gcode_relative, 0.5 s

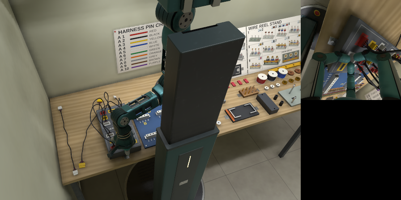R 45 231 836, 39 -3 -92, 92 -2 39, 12, tips 0 -11 137, 14 8 139, -14 8 139. Base. Camera -631 385 1924, 61 -26 -75, -38 -93 2

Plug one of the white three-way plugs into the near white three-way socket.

G91 G1 X-1.6 Y-0.1 Z-0.3 A0.0 B2.9 C0.1 S0.0
M100 (index) -4.5 -2.5 -5.2
M100 (middle) 4.5 -3.0 -5.0
